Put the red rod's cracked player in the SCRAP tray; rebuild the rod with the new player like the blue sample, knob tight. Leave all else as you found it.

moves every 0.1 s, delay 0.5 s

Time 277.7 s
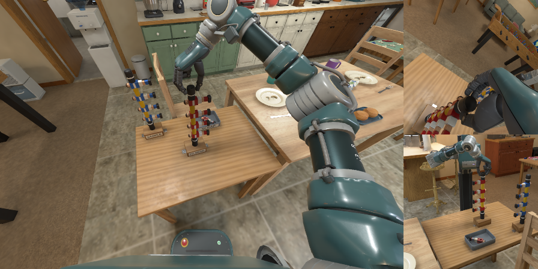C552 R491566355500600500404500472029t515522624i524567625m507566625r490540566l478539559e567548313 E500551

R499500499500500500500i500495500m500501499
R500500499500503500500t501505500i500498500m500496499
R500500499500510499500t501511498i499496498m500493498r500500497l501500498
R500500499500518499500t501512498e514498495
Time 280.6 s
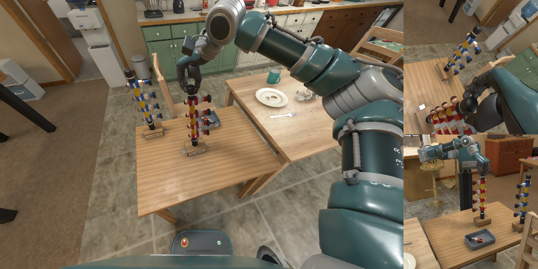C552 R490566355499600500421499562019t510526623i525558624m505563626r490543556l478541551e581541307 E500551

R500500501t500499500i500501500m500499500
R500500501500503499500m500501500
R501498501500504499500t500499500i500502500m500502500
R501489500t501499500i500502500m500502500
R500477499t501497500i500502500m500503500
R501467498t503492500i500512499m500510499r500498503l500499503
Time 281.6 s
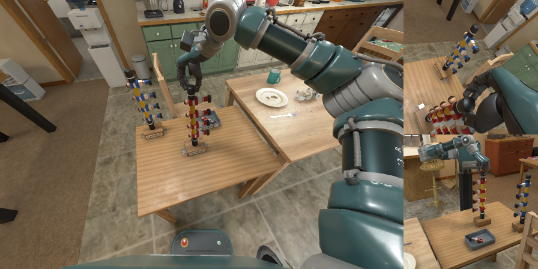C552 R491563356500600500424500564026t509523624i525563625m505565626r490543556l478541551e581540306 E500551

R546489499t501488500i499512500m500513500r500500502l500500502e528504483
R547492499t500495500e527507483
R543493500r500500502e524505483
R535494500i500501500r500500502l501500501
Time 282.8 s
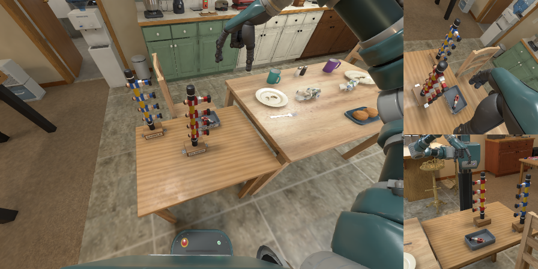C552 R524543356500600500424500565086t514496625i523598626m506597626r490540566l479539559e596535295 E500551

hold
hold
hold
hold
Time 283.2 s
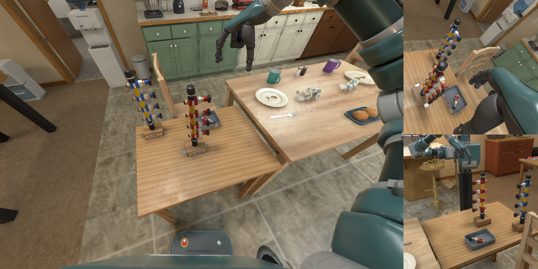C552 R524544356500600500424500565086t514496625i523598626m506597626r490540566l479539559e597535294 E500551

hold
hold
hold
hold
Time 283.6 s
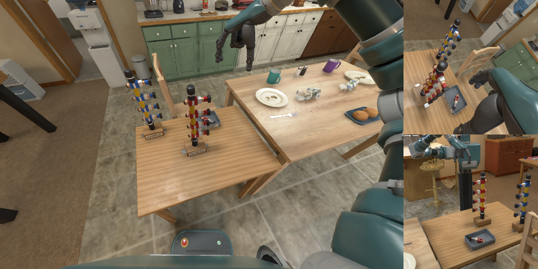C552 R524543356500600500424500565086t514496625i523598626m506597626r490540566l479539559e597535294 E500551

done
